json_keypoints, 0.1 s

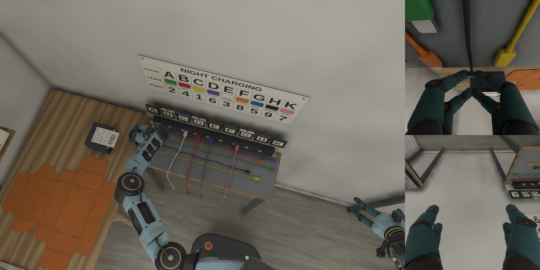R 391 -349 1229, 57 0 -82, 0 100 0, 112, tips 19 -66 131, 19 66 131, -19 66 131, -19 -66 131. L 517 602 873, 4 68 -74, -100 6 0, 9, tips 18 11 130, 19 -14 130, -19 -5 130, -19 5 130. Base. Camera 150 156 2227, 32 9 -94, 27 -96 0
{"right": {"points": [322.4, -348.9, 1328.0, 390.8, -414.7, 1229.5, 390.9, -283.0, 1229.5], "thumb": [18.6, -65.9, 131.1], "index": [18.6, 65.8, 131.2], "middle": [-18.6, 65.8, 131.2], "ring": [-18.6, -65.8, 131.2]}, "left": {"points": [511.9, 520.4, 960.9, 502.1, 602.4, 872.6, 531.3, 600.7, 872.6], "thumb": [18.2, 11.4, 129.9], "index": [18.6, -14.1, 130.4], "middle": [-18.6, -5.0, 130.1], "ring": [-18.6, 4.5, 129.9]}, "base": [0.0, 0.0, 0.000]}

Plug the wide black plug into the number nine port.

{"right": {"points": [322.3, -348.8, 1328.1, 390.8, -414.6, 1229.5, 390.8, -282.9, 1229.6], "thumb": [18.6, -65.8, 131.2], "index": [18.6, 65.7, 131.2], "middle": [-18.6, 65.7, 131.2], "ring": [-18.6, -65.7, 131.2]}, "left": {"points": [508.8, 524.3, 994.2, 507.1, 606.7, 906.4, 527.0, 604.7, 906.4], "thumb": [18.2, -10.6, 117.9], "index": [18.6, 20.8, 108.4], "middle": [-18.6, 26.9, 106.1], "ring": [-18.6, -26.5, 106.9]}}
